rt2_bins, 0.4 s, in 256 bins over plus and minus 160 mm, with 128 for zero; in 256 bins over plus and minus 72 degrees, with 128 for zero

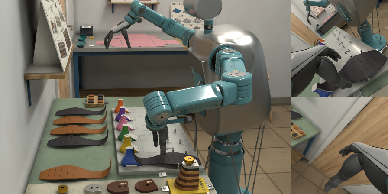R 502 -378 210, 0 0 -100, 100 0 0, 96, tips 15 -12 123, 24 105 124, 6 106 125. L 413 524 55, -10 -5 -99, -1 100 -5, 78, tips 15 0 125, 24 -93 125, 7 -93 126. Base. Camera 600 1602 602, -12 -94 -32, -99 12 2

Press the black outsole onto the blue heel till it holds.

0 128 128 128 128 128 128 0 128 128 128 128 128 128 128 128 128 117 134 112 131 130 128 47 128 128 128 128 128 128 128 128 128 128 128 128
